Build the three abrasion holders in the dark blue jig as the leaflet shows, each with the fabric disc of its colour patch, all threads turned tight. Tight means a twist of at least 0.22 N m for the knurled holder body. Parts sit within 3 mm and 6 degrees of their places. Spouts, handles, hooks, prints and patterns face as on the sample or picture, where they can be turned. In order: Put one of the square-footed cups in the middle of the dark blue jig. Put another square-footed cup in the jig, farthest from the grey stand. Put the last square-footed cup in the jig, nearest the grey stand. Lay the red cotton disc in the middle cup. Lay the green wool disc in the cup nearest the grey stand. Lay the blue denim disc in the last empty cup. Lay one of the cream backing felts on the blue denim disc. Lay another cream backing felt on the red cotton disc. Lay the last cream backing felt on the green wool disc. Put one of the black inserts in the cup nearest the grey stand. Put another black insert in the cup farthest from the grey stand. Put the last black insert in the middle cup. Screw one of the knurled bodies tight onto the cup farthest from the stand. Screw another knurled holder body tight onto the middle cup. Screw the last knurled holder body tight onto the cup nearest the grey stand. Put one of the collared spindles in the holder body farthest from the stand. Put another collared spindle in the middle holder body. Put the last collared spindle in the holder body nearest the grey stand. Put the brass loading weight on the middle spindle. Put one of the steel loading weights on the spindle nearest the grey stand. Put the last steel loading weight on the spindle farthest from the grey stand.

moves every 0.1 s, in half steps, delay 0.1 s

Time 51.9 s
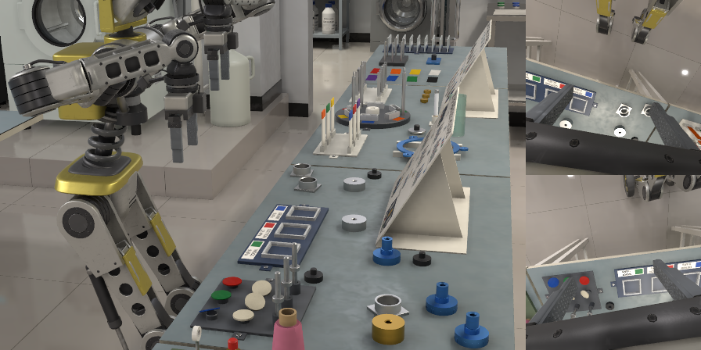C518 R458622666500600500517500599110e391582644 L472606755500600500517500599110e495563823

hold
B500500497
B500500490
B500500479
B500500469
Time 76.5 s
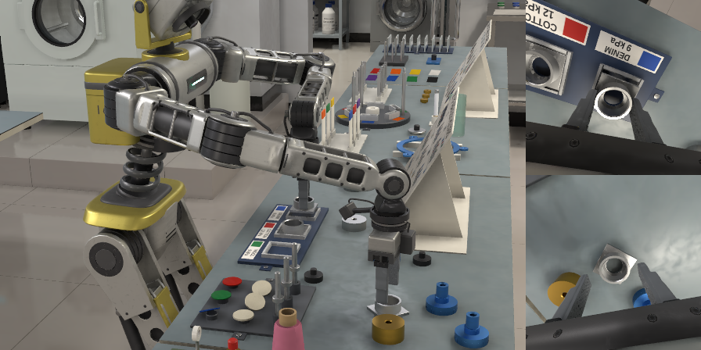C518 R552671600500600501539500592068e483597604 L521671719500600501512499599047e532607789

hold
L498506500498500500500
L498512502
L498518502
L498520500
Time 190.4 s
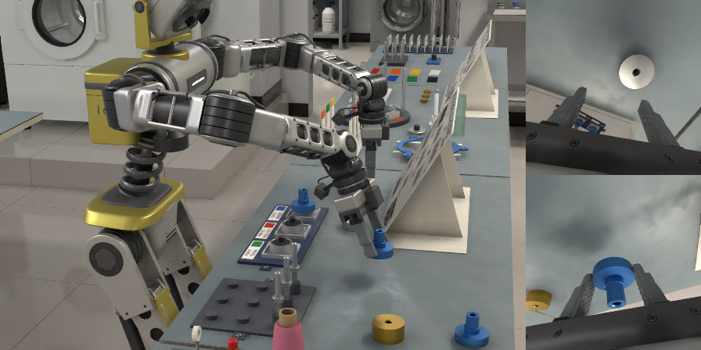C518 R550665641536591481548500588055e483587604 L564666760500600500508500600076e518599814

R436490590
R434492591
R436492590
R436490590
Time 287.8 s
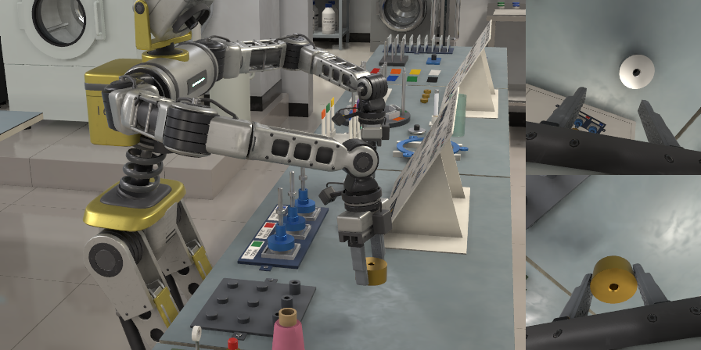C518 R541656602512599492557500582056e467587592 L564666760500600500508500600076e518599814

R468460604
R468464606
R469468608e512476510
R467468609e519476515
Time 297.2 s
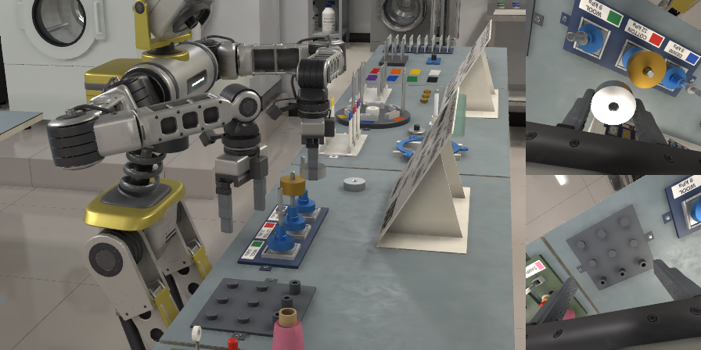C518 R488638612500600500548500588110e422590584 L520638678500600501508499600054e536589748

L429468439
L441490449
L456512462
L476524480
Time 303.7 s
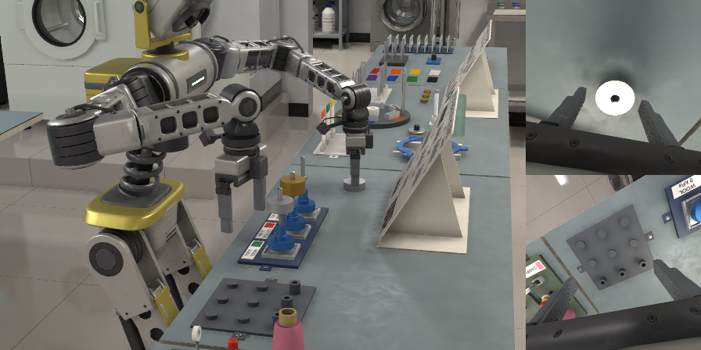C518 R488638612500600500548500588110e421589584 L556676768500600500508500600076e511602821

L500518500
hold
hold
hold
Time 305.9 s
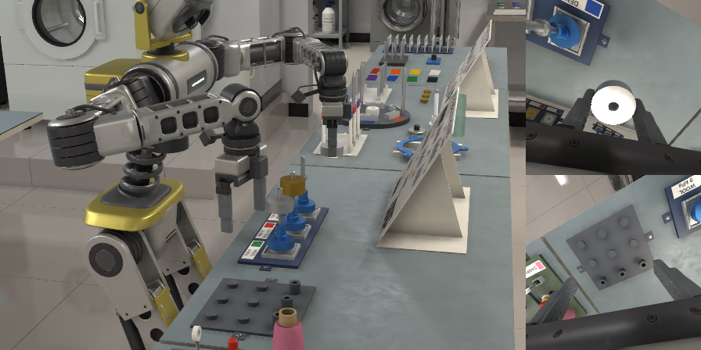C518 R488638612500600500548500588110e422590584 L536645741500600500508500600054e521595811

L442454422e546478434
L442456422e545476428
L447466429e538476427
L457480439
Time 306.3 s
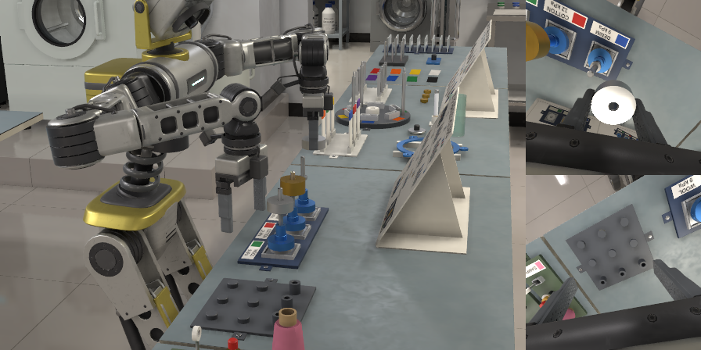C518 R488638612500600500548500588110e422590584 L524637725500600500508500600054e531590796

L471498459
L486514480
L495518495
hold
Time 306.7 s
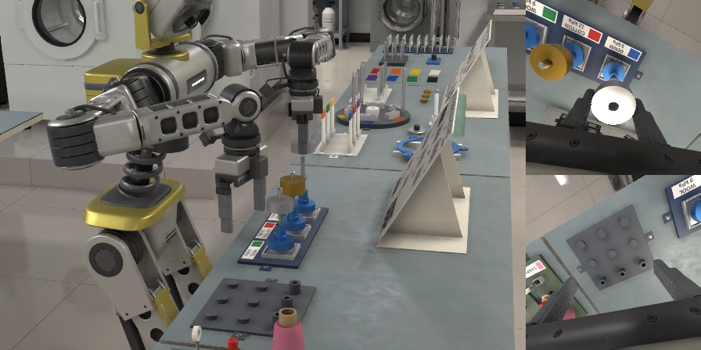C518 R488638612500600500548500588110e422590584 L520639719500600500508500600054e534590789

L500500498
hold
L500498500
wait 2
L500498502
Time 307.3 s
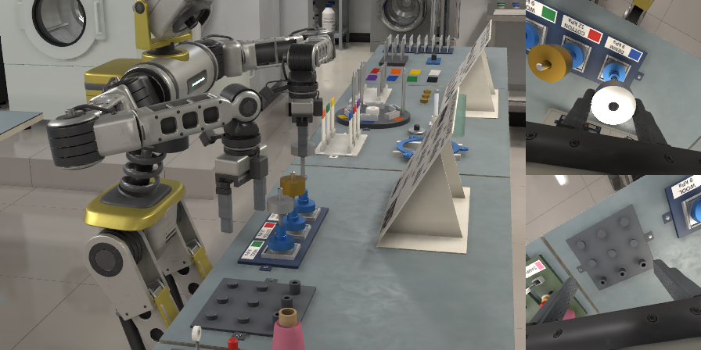C518 R488638612500600500548500588110e421590584 L520639719500600500508500600054e534591789

hold
hold
hold
L498506500
L498512502
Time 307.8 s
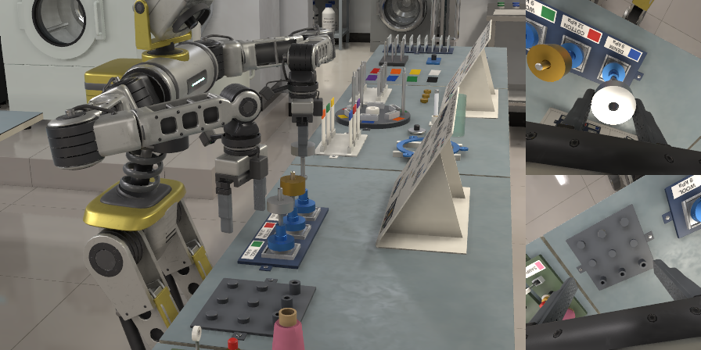C518 R488638612500600500548500588110e421590584 L520640719500600500508500600054e533591790

L500516502
L500518500
L500526500
L500532500
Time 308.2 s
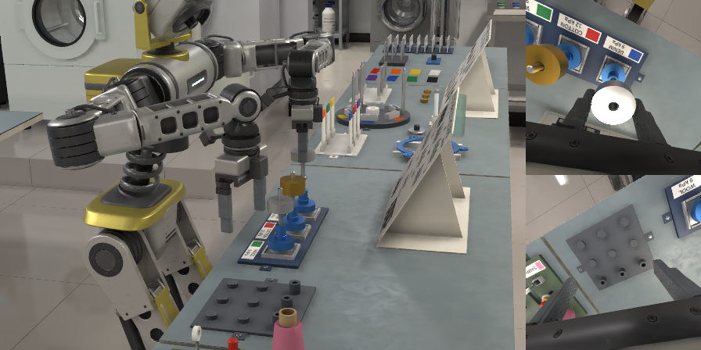C518 R488638612500600500548500588110e421590584 L520644719500600500508500600054e533594790

L500534500
L500534500
L500528500
L500520500
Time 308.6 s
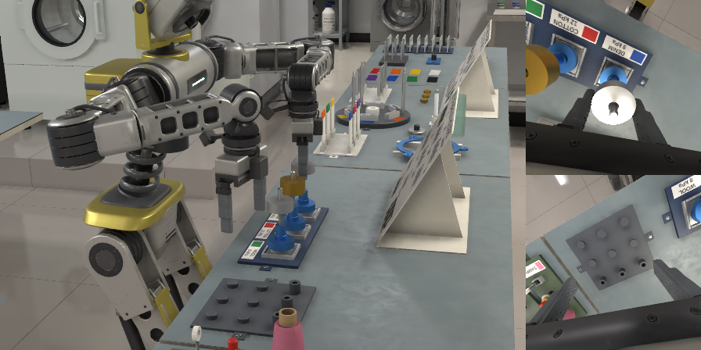C518 R488638612500600500548500588110e421590584 L520652719500600500508500600054e533598790

L498508500
hold
hold
hold
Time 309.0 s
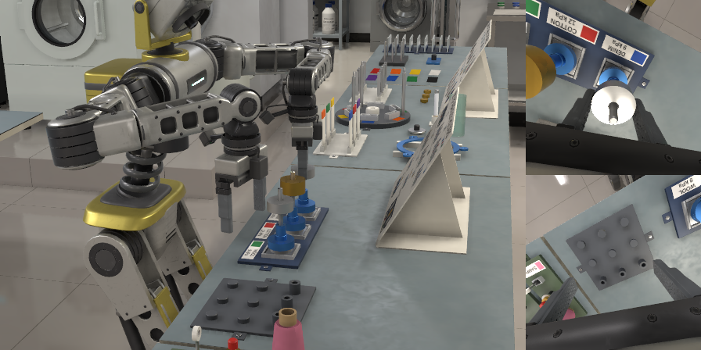C518 R488638612500600500548500588110e421590584 L520653719500600500508500600054e533598790

L500504500500500500540
L500504500500500500540
L500502500500500502540
L500500500500500502518
hold
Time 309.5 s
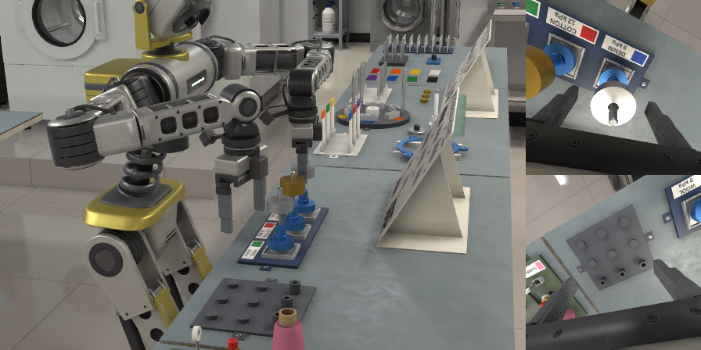C518 R488638612500600500548500588110e421590584 L520653719500600500508500600110e533599790

hold
L500490500
L500474500
L501450504
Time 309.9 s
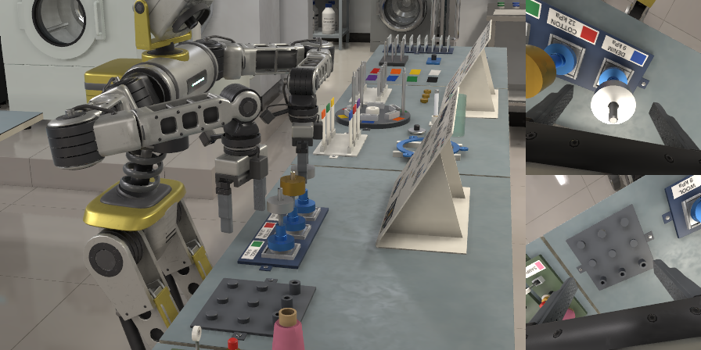C518 R488638612500600500548500588110e421590584 L520651719500600500508500600110e533597790

L502424508
L505412525e490452520
L508414551e475450550
L510426569e464464566
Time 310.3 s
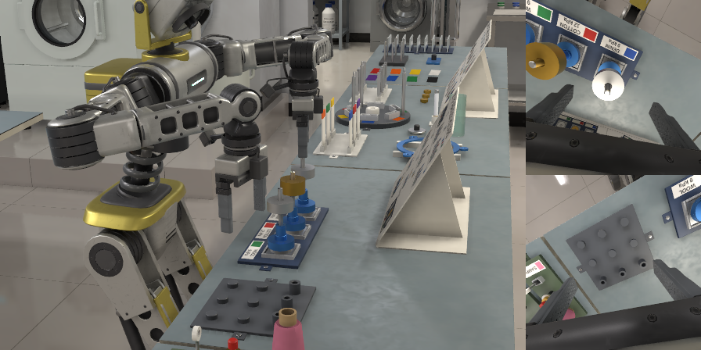C518 R488638612500600500548500588110e421590584 L521634725500600500508500600110e531588796

L511442573
L510464561
L507484544502500500500
L503496524
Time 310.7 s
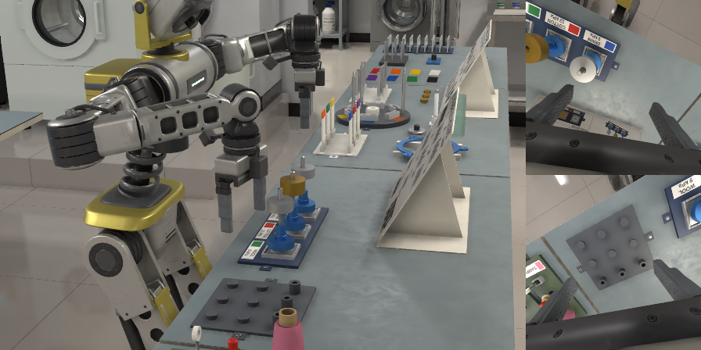C518 R488638612500600500548500588110e421590584 L523625738500600500508500600110e523586809

L502500508
hold
L500502500
hold
hold
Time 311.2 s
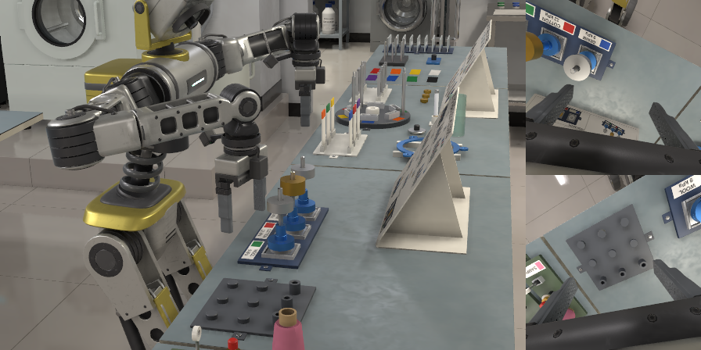C518 R488638612500600500548500588110e421590584 L523625739500600500508500600110e522586809

hold
hold
hold
hold
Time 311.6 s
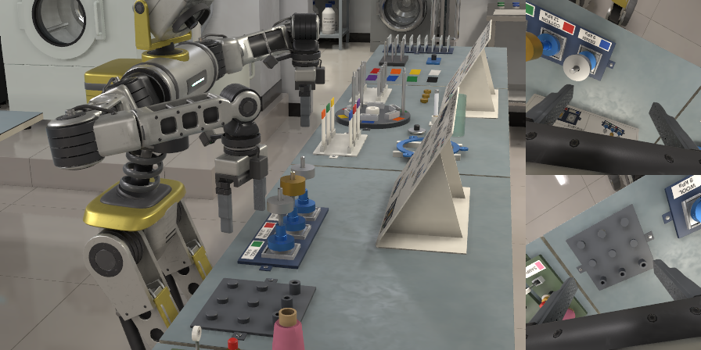C518 R488638612500600500548500588110e421590584 L523625739500600500508500600110e522586809

hold
hold
hold
hold
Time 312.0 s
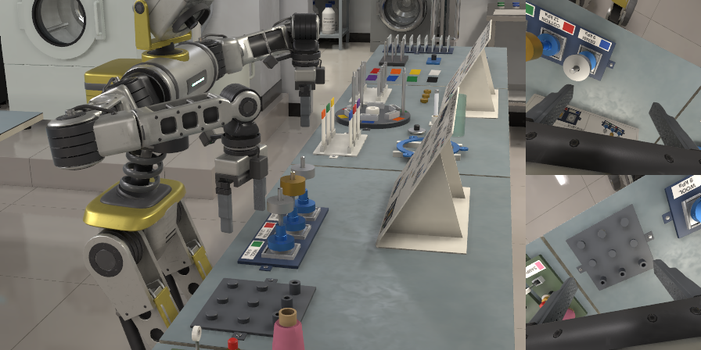C518 R488638612500600500548500588110e422590584 L523625739500600500508500600110e522586809

done
